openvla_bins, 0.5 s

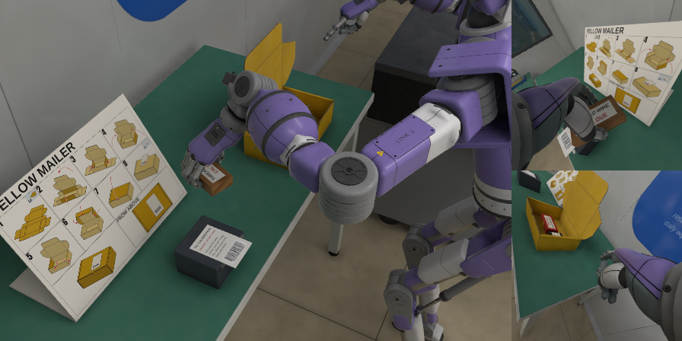R 286 -403 1691, -10 74 67, -97 7 -22, 0, tips 26 83 89, 25 126 113, 5 28 93, -9 27 92. L -110 -7 1201, -9 56 82, 79 -46 40, 52, tips 14 -15 124, 20 -83 125, 4 -82 125, -13 -81 122. Base. Camera 1821, -1 -72 -69

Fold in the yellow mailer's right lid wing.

97 138 137 130 110 108 0 128 128 128 129 135 121 128 130 121 129 128 120 155 115 151 128 154 153 99 128 128 128 128 128 128 128 128 128 128 128 128 128 128 128
